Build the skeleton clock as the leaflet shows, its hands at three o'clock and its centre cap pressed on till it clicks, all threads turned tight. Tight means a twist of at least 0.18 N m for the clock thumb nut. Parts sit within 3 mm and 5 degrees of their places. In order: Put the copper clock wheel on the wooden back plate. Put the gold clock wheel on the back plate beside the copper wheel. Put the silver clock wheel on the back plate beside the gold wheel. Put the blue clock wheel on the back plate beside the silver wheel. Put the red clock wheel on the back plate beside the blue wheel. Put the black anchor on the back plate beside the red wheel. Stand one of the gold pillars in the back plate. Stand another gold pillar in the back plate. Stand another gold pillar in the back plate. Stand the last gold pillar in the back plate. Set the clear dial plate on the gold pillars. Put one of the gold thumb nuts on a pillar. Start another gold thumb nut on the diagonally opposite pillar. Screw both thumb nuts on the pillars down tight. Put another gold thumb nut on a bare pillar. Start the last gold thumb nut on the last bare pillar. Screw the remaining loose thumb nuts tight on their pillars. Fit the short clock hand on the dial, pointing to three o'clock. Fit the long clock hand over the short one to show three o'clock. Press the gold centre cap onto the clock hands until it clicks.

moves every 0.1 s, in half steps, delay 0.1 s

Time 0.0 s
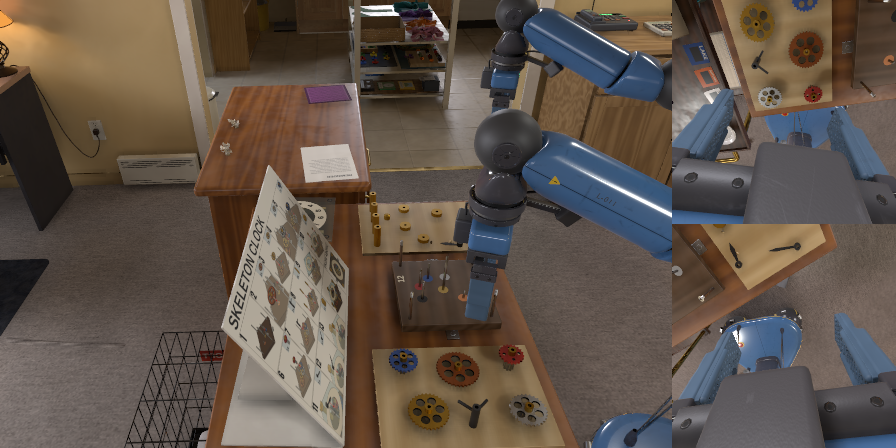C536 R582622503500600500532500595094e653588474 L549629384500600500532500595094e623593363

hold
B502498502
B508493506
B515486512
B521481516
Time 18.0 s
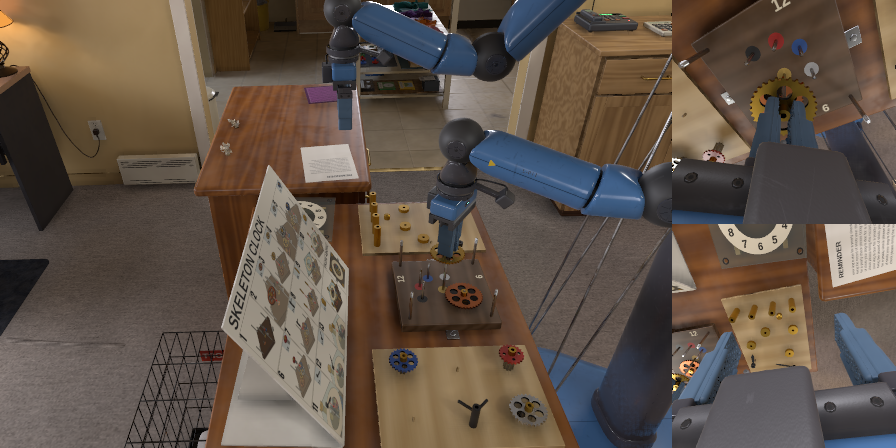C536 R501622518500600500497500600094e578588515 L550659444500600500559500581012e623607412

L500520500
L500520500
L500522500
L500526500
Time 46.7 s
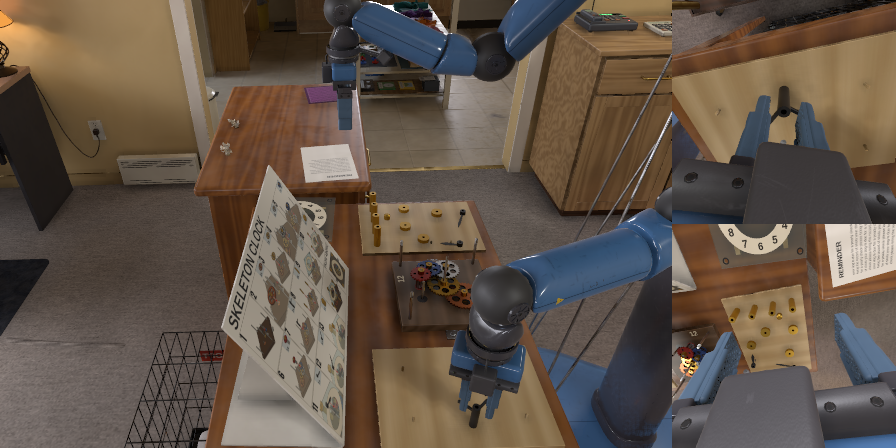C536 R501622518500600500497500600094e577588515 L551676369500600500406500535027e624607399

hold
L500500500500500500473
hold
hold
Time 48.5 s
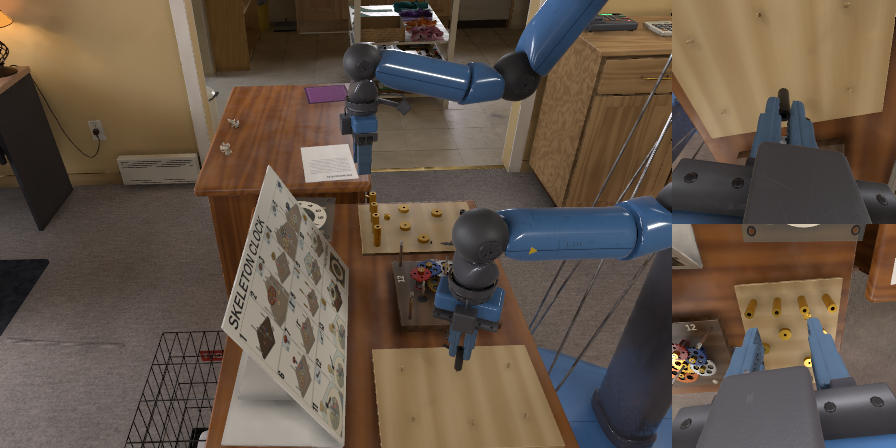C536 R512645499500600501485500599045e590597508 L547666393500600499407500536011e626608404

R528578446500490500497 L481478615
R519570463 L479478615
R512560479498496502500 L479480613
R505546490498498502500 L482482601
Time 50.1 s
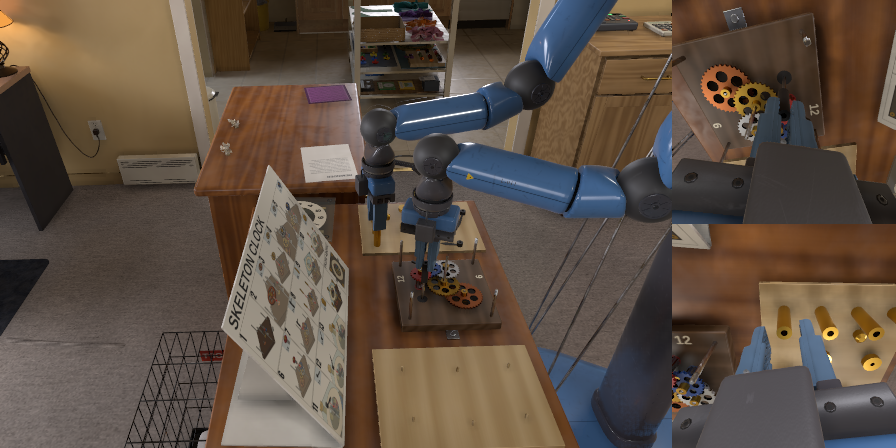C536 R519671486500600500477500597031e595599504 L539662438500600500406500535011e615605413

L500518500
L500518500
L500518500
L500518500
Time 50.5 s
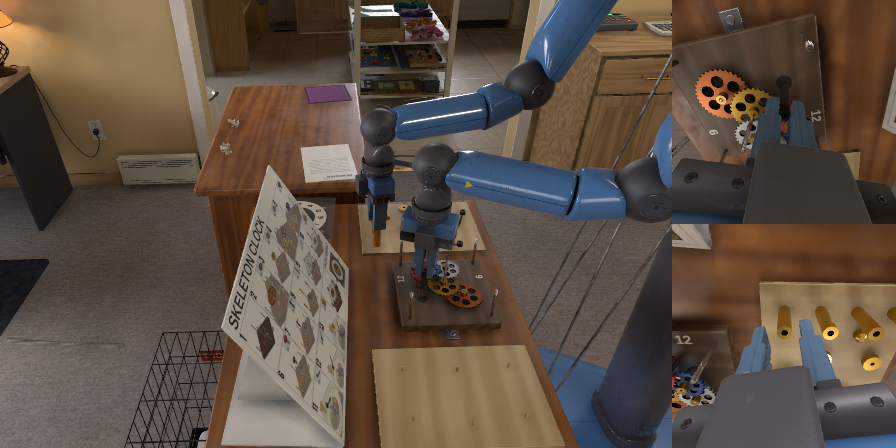C536 R519671486500600500477500597031e595599504 L539667438500600500406500535011e615605413

L500518500
L500518500
L500520500
L500518500
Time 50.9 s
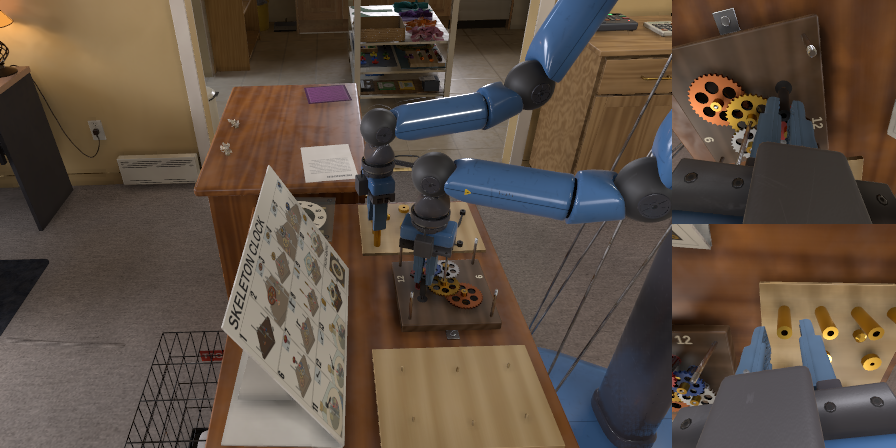C536 R519671486500600500477500597031e595599504 L539671438500600500406500535011e615605413

L500510500
hold
hold
R500508500
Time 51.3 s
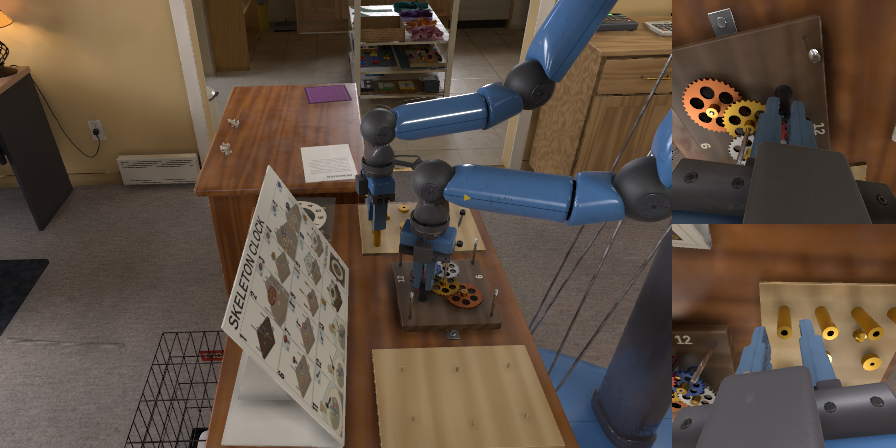C536 R519671486500600500477500597031e595599504 L539674438500600500406500535011e614605413

R502516502
R502522502
R502526500
R500524500
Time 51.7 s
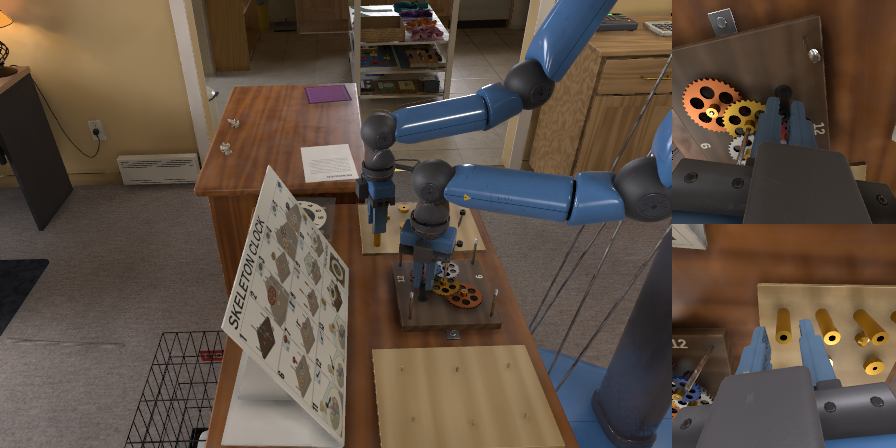C536 R519674486500600500477500597031e595599504 L539674438500600500406500535011e614605413

R502520500
hold
R500502500
R500500500500500500469
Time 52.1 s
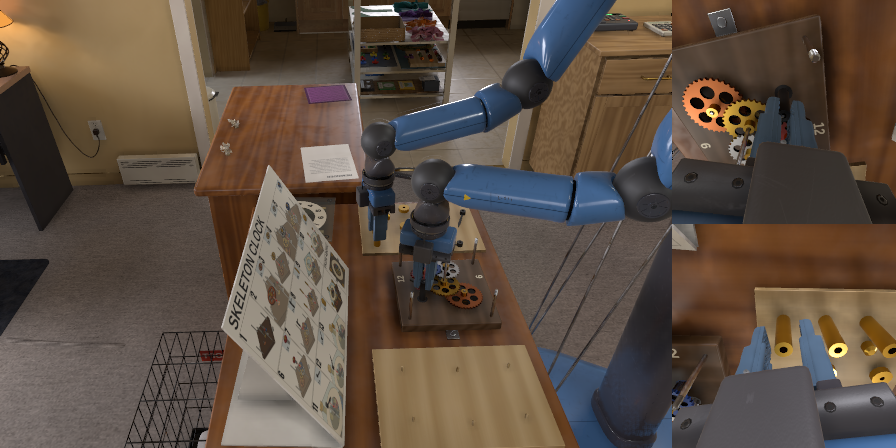C536 R519678486500600500477500597031e594598503 L539674438500600500406500535011e614605413

hold
hold
hold
hold
hold
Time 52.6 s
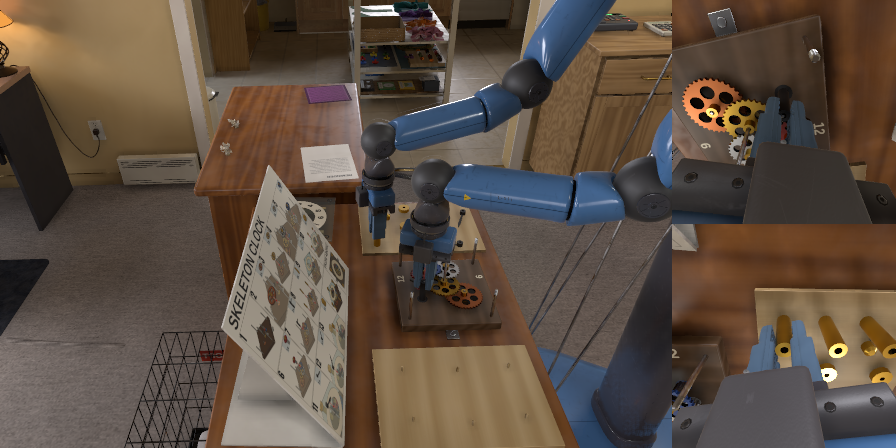C536 R519679486500600500477500597015e594598503 L539674438500600500406500535011e614605413

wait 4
R500498500
hold
hold
L500500500500500500510
L500500500500500500509
hold
hold
hold
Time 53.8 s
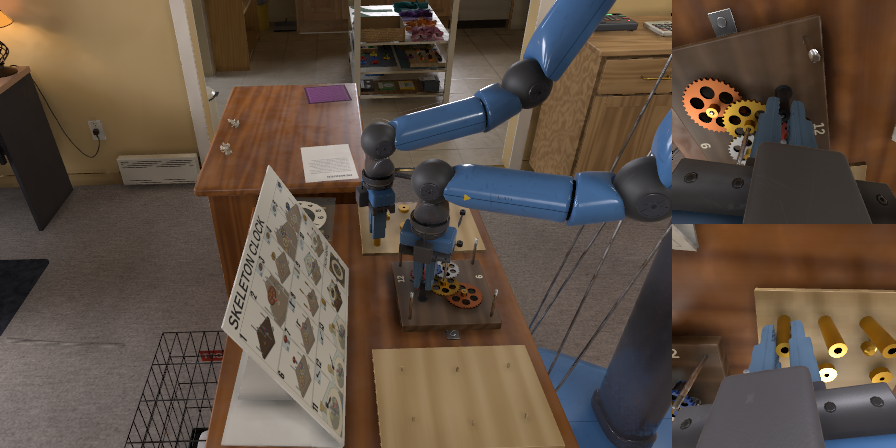C536 R519678486500600500477500597015e594598503 L539674438500600500406500535018e614605413

hold
L502496500
L502482500
R500496500 L500464496
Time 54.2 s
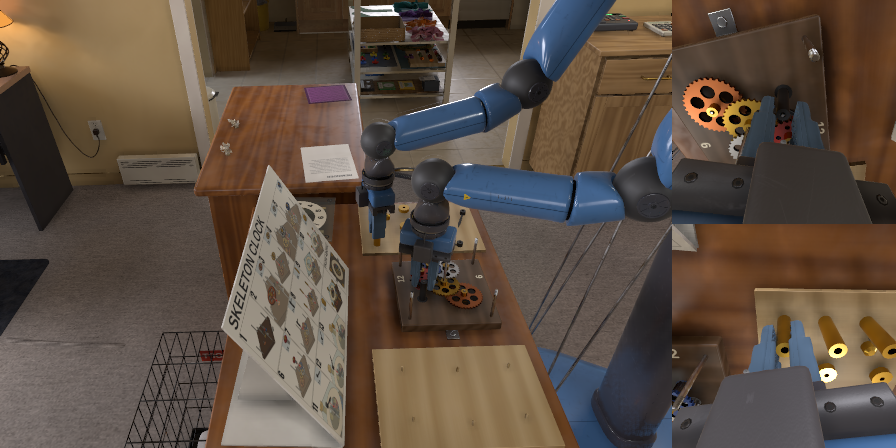C536 R519678486500600500477500597015e594598503 L539673438500600500406500535020e614605413

R500484500 L500450474500498500500
R502472496 L498448446500496500500
R506464480 L499470414500494500500
R509462459 L499498388500492498500
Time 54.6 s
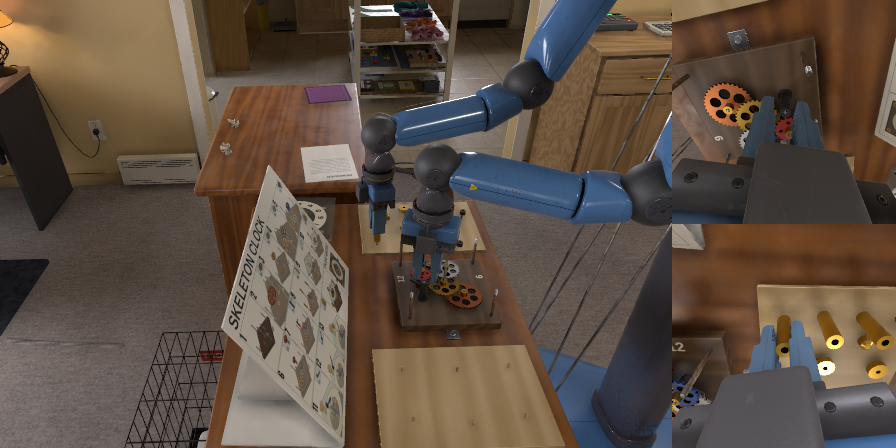C536 R519674485500600499477501597015e595599504 L538663429500600500406499534020e616606411

R512464431 L498510373500492498500
R515468407 L498514371500492500500
R518468395 L498514371498490500500
R521470393 L498514373498490500500
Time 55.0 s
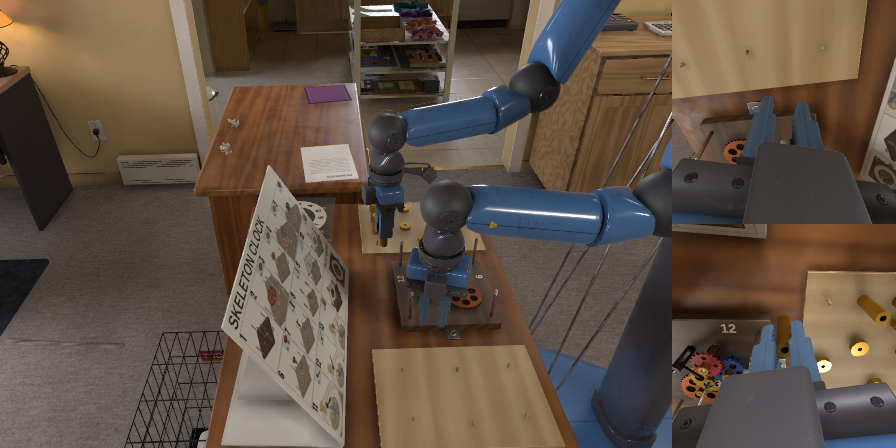C536 R522667468500600500477500597015e596599499 L538665401500600501404500527020e618606405

R521470393 L498512379498492500500
R521468393 L497512389498492500500
R521468393 L497508417
R520470395 L498506448498496502500
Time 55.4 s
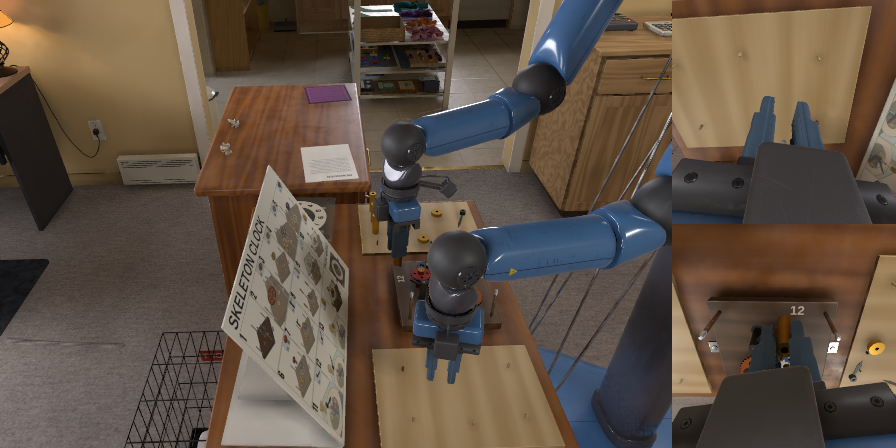C536 R527660444500600500477500597015e594595488 L538668376501600501402500521020e614605399

R517474409 L498502476
R514482427 L501500492
R510498455
R506510480
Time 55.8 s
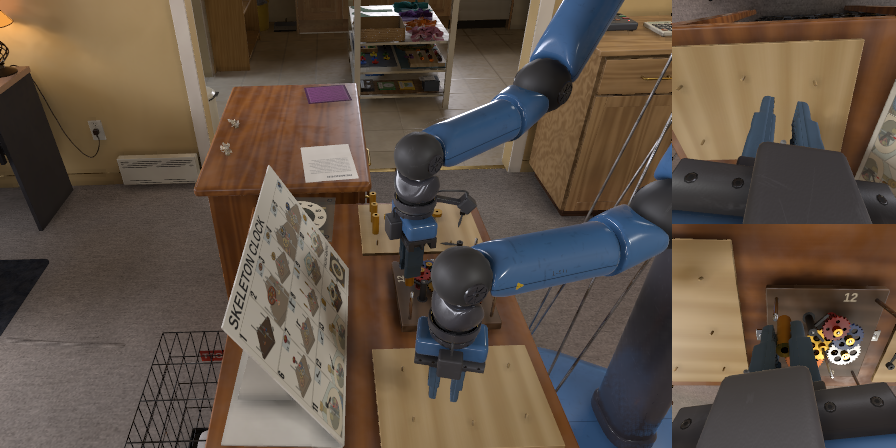C536 R530655425500600500477500597015e592589477 L537668371500600500402500520020e613605397

R502510494
hold
hold
hold
hold
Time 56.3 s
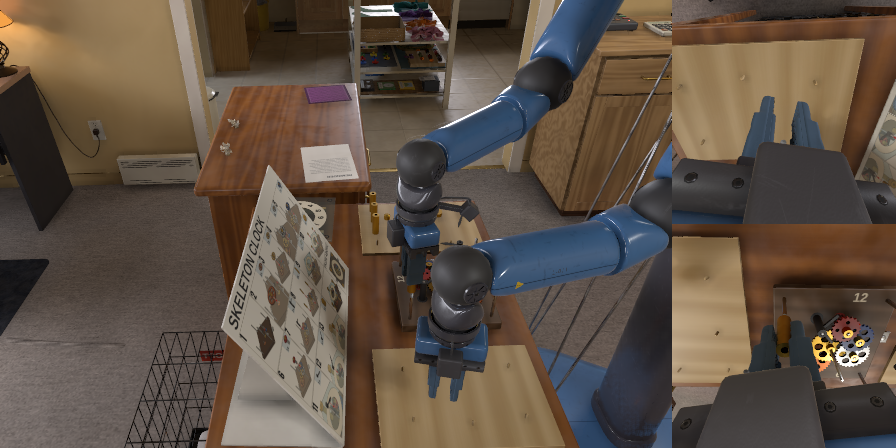C536 R531657424500600500477500597015e591588475 L537668371500600500402500520020e613605397

R500500500
R502506502
R502508502
R502510502
R502508500
